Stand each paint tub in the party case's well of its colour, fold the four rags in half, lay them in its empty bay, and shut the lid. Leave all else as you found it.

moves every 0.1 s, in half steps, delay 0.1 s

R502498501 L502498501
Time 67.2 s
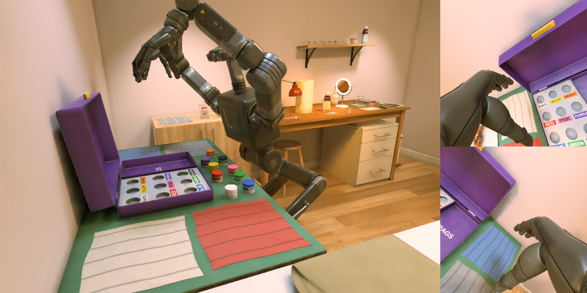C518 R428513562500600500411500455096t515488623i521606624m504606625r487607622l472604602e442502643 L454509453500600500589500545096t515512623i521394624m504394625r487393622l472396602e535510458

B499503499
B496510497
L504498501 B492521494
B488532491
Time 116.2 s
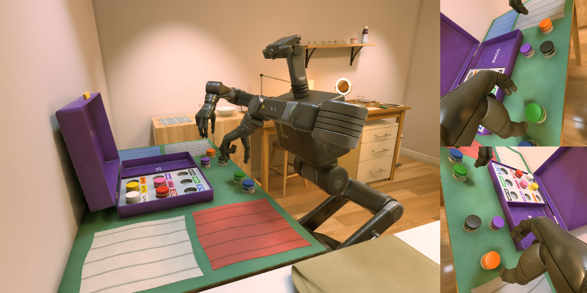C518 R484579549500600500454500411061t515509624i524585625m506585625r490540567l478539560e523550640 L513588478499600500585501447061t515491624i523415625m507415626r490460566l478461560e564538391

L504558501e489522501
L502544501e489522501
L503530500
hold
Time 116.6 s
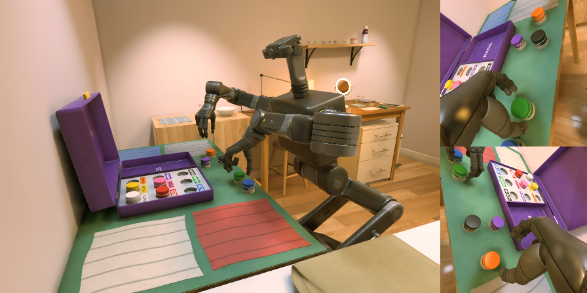C518 R484579549500600500454500411061t515509624i524585625m506585625r490540567l478539560e523550640 L514599478500600500585500447061t515491624i523415625m507415626r490460566l478461560e562542391

L501502498
hold
hold
Lt500493500i500506500m500506500
Lt500488500i500512500m500511500
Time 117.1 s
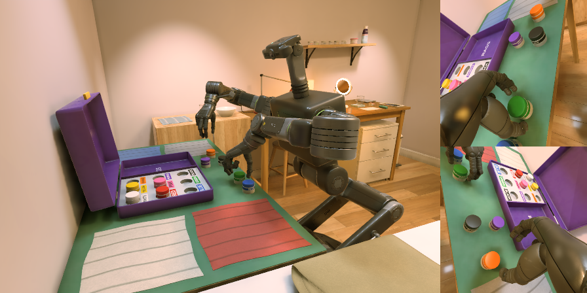C518 R484579549500600500454500411061t515509624i524585625m506585625r490540567l478539560e523550640 L514600478500600500585500447059t515491624i523416625m507416626r490460566l478461560e562542391

Lt500487500i500512500m500512500
Lt500489500i500512500m500513500
Lt500492500i500504500m500506500
Lt500501500i500499500m500501499
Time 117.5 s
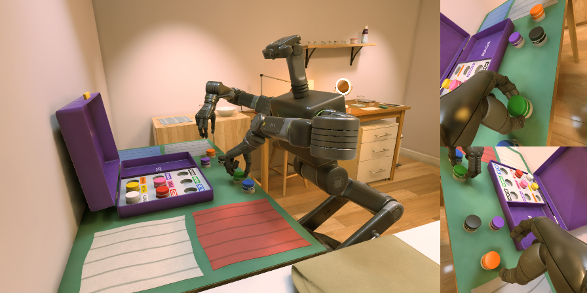C518 R484579549500600500454500411061t515509624i524585625m506585625r490540567l478539560e523550640 L514600478500600500585500447036t515480625i524429625m507429626r490460566l478461560e562542391

Lt501494498i500501499m499502498r500500499l501500499
Lt501488497i499505499m499506497r500500497l501500497
Lt501483496i499508498m499508497
Lt501485497m500508498r500500497
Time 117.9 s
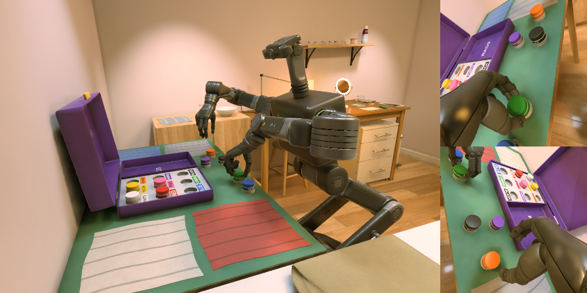C518 R484579549500600500454500411061t515509624i524585625m506585625r490540567l478539560e523550640 L514600478500600500585500447035t515478624i523428625m506428625r490460564l479461557e562542391

Lt501484497i500509499m500509498r500500497l501500497
hold
Lr500500497
Lt500484496i499508498r500499497l500500498
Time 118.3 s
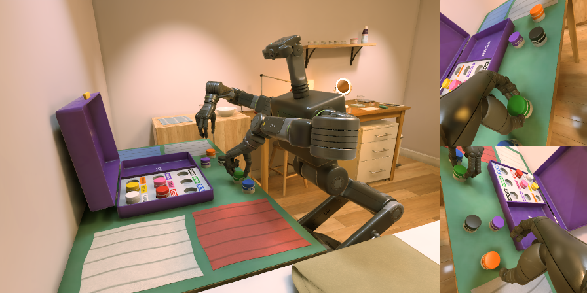C518 R484579549500600500454500411061t515509624i524585625m506585625r490540567l478539560e523550640 L514600478500600500585500447034t515478624i524429625m506429625r490460561l479461554e562542391

hold
hold
L503490500r500499498l500499499
L503478500
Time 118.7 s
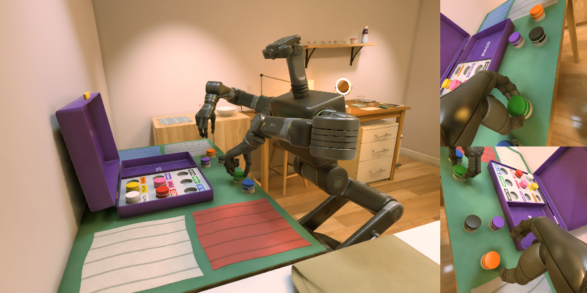C518 R484579549500600500454500411061t515509624i524585625m506585625r490540567l478539560e523550640 L514600478500600500585500448034t515478624i524429625m506429625r490459558l479461553e562542391

L501460498
L500446497r499499499l500499499
L493430496
L481424495
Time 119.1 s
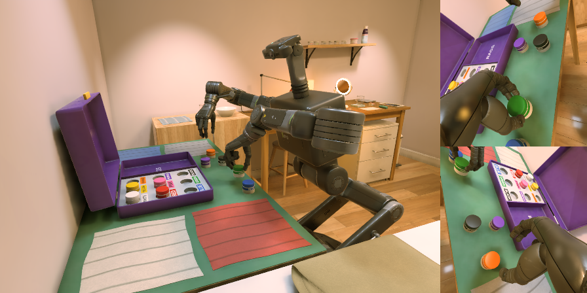C518 R484579549500600500454500411061t515509624i524585625m506585625r490540567l478539560e523550640 L513590478500600500585501448034t515478624i524429625m506429625r490458557l478459552e564537391

L453440488500494500500t502484496r500499499l500499499e494472513
L427462482500488500500e479480519
L410482478500486500500e468494517
L404494475500484500500e464500519
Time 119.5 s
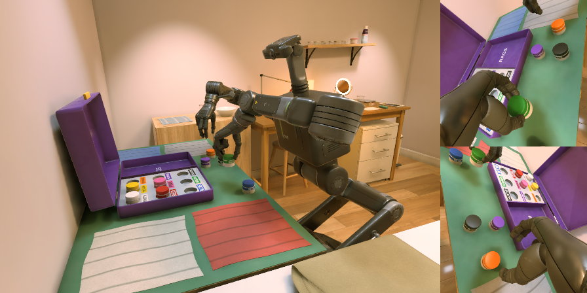C518 R484579549500600500454500411061t515509624i524585625m506585625r490540567l478539560e523550640 L499581475500600500588500453034t515478624i524429625m506429625r490457556l478458551e560533394

L407498475499484502500
L408498473499486502500
L408496473499486502500
L411500476499486502500e463500526
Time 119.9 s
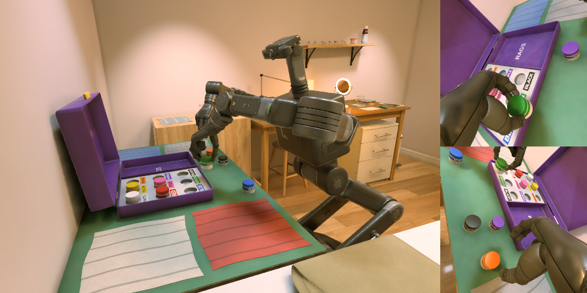C518 R484579549500600500454500411061t515509624i524585625m506585625r490540567l478539560e523550640 L479581469501600500593499463034t515478624i524429625m506429625r490457556l478458551e552534399

L423504481500488503500
L439512483500488503500
L463530488
L484540494
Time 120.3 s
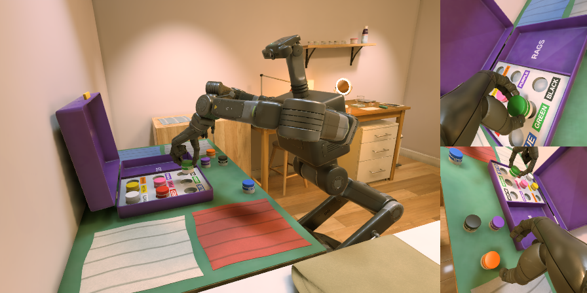C518 R483579549500600500454500411061t515509624i524585625m506585625r490540567l478539560e523550640 L466584466500600500595500470034t515478624i524429625m506429625r490457556l478458551e546536403

L497538497
L501526498
L504512498
hold
